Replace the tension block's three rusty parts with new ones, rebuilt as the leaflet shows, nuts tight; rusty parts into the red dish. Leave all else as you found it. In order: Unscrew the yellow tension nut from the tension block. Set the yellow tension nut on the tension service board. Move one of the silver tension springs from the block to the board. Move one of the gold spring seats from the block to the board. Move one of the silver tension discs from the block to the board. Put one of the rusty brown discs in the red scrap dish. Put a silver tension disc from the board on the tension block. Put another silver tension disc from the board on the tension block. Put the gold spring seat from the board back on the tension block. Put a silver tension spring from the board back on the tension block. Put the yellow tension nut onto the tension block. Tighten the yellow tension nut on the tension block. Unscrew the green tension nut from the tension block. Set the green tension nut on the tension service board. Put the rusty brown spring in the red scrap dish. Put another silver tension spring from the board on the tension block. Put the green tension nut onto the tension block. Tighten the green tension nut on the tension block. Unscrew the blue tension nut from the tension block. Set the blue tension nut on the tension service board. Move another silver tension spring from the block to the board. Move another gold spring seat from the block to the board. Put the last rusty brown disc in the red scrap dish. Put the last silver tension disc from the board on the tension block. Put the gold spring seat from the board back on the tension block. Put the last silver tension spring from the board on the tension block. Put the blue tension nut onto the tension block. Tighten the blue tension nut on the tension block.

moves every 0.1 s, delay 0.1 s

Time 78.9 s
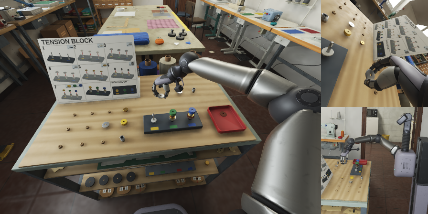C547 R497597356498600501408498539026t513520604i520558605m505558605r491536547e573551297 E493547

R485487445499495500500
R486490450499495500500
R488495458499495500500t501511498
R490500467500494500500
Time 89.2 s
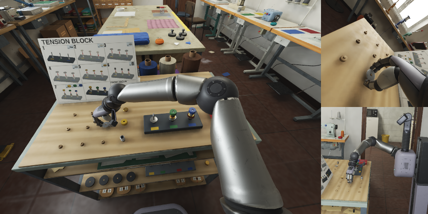C547 R439615332498600500401498512028t513518605i520559606m506559605r491533555e531552308 E493547

Rt500506499i499496499m500498499r500501499
Rt501511497i499494498m500496498r500500497
hold
R500498499t501512497i499493498m500495499r500500498
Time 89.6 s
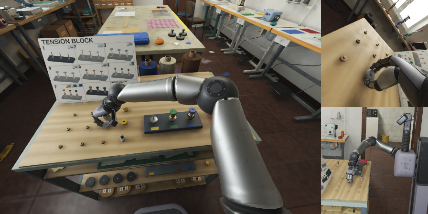C547 R439615332498600500401498512026t513520604i520558605m506558604r491534553e531552308 E493547

R500497499t501511498r500500498
R500496499r500500498
R500494499r500500498
R500493499
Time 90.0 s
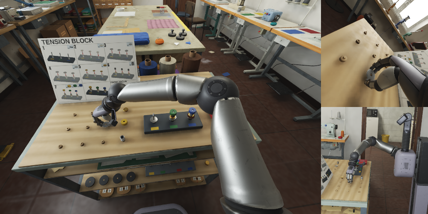C547 R439614332498600500401498512026t512520604i520558605m506558605r491534551e532552308 E493547

R501490499r500501498
R506487499500501500500
R513482500500502500500
R526478500500503500500r500501498
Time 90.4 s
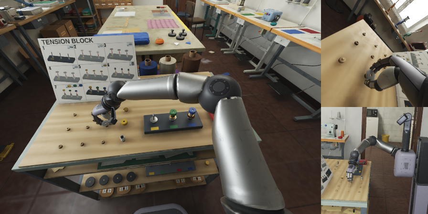C547 R440611331498600500401498513026t512520604i520558605m506558605r491535549e534550307 E493547

R539474500500503500500e539486493
R550475500500504499500e548487490
R555475500500504499500
R558478501500504499500
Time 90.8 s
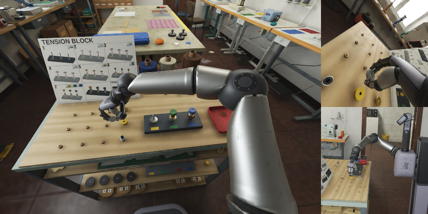C547 R454603332498600501401498517026t512520604i520558605m506558605r491535547e548545304 E493547

R558480500499504500500
R558482500499504500500
R556485500499504500500
R551489500500504499500
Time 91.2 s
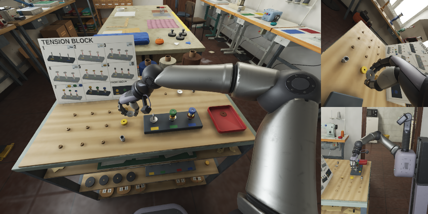C547 R474596333498600501402498522026t512520604i520558605m506558605r491535547e566543297 E493547

R544493500500504499500e536508482
R535498500500504499500
R527503500500504499500
R516505500
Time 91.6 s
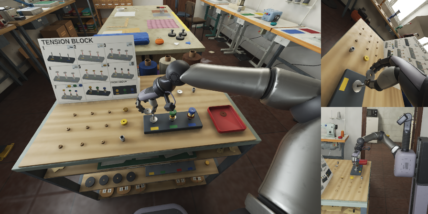C547 R488594333498600501404498527026t512520604i520558605m506558605r491535547e577546291 E493547

R507506500500502500500
R501504500
hold
hold
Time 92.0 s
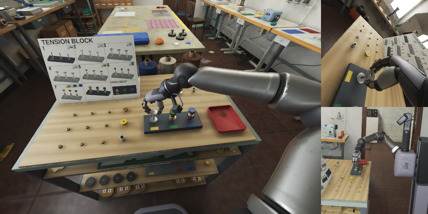C547 R492596333498600501404498529026t512520604i520558605m506558605r491535547e579547291 E493547

R499500499
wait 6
R498501500t502511498m499496499r500501500
R498502500
hold
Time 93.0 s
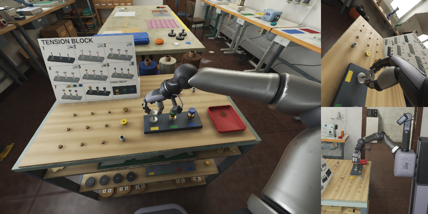C547 R491596333498600501404498529026t513520604i520558605m505558605r491536547e579547291 E493547

R499502499
R499503499
R499504499
hold
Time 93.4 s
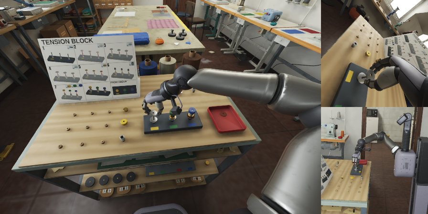C547 R491598333498600501404498529026t513520605i520558605m505558605r491536547e579547291 E493547

hold
hold
hold
R499502499
R499506499
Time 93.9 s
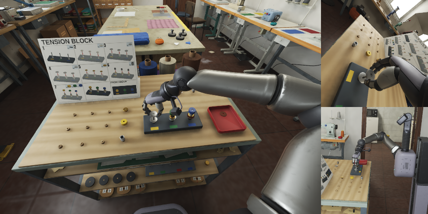C547 R491598333498600501404498529026t513520605i520558605m505558605r491536547e579547291 E493547

R499510499
R499512499
R499514499
R499514499
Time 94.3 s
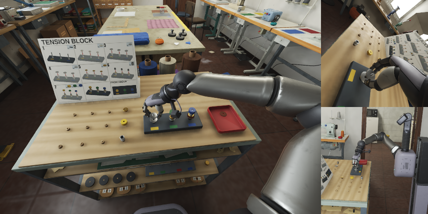C547 R491602333498600501404498529026t513520605i520558605m505558605r491536547e579548292 E493547

R499513499
R499510499t500509498i500495499m500497499
R499507499t500503500i500498500m500499500
Rt500499500i500501500m500501500
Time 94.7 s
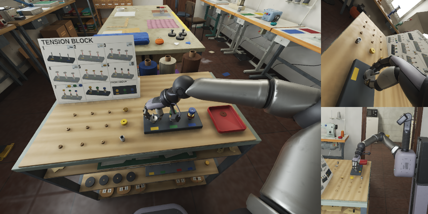C547 R491606333498600501404498529026t512519605i520558605m505558605r491536547e578549292 E493547

Rt501498500i500502500m500502500
Rt501497500i500504500m500504500
Rt501496500i500505500m500505500
R499499500t500495500i500505500m500506500r500499504
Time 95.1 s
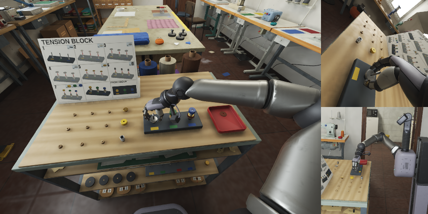C547 R491607333498600501404498529033t513516605i520562605m505562605r491536547e578549292 E493547

hold
Ri500502500r500499504
Rr500499504
Rr500499504
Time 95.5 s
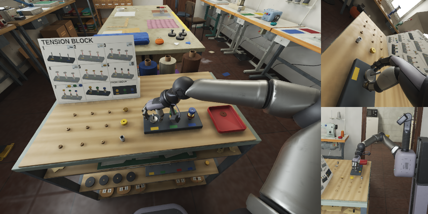C547 R491606333498600501404498529041t513513605i520565605m505566605r491535552e578549292 E493547

hold
Rr500499502
Rm501500500
Rt500501500
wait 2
R499494499
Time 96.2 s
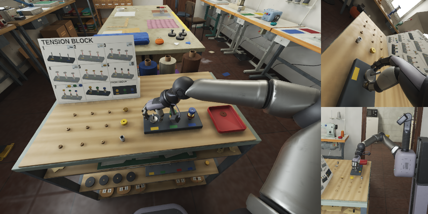C547 R491606333498600501404498529040t513513605i520565605m506566605r491534555e578549292 E493547

R499488499t500504500i500496500m500496500
R499477499i500498500m500498500
R498470500i500497500m500497500
R496469501t500504500i500498500
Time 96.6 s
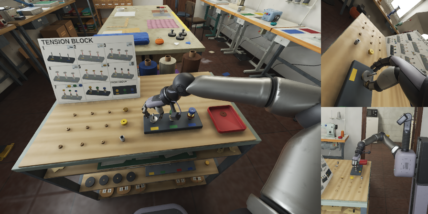C547 R491600333498600501404498529034t513516605i520563605m506563605r491534555e578547291 E493547

R491475504t500508498i500496499m500496499r500501499e492494503
R480486511t499500500i500499500m500499500r501500500e481496512
R468497518t500498500e469497520
R457507525r500500501e457499526
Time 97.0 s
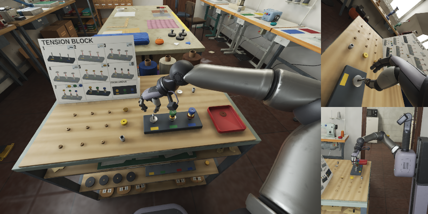C547 R486594337498600501404498529030t512519604i520561605m506561605r492534555e573545294 E493547

R450514529i500501500e451504529
R449519529500500500500t500499500
R450522528
R455524525
